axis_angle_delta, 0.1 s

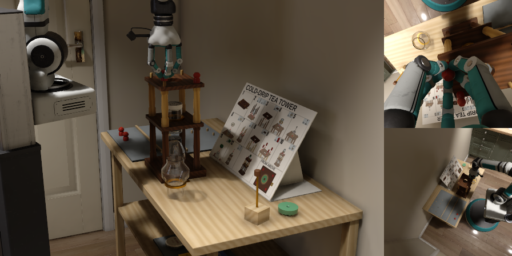R 356 -194 359, 0 0 -100, 100 4 0, 14, tips 0 -14 145, 14 -5 145, 9 12 146, -9 12 146, -14 -4 145. Base. Camera -580 -1522 715, 59 75 -31, 79 -62 0

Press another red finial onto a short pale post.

position: 0.0 0.0 -0.5; gripper: 2.0; thumb: 0.0 2.4 -1.7; index: -3.2 1.5 -2.8; middle: -2.2 -3.1 -3.2; ring: 2.2 -2.9 -3.0; little: 3.3 0.9 -2.7
